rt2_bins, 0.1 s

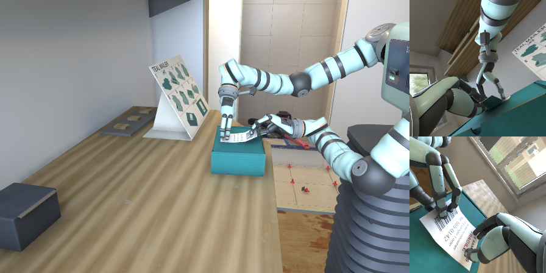R 562 4 83, 7 1 -100, 6 100 1, 30, tips 12 18 104, 18 60 105, 4 60 105. L 479 -2 91, 86 11 -50, -44 -32 -83, 0, tips 14 -33 105, 22 -39 105, 4 -45 105. Base. Camera 503 919 416, 13 -93 -35, -99 -14 0

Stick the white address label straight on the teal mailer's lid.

0 128 128 128 128 128 128 161 128 128 128 128 128 128 128 128 128 128 128 128 128 128 128 255 128 128 128 128 128 128 128 128 128 128 128 128
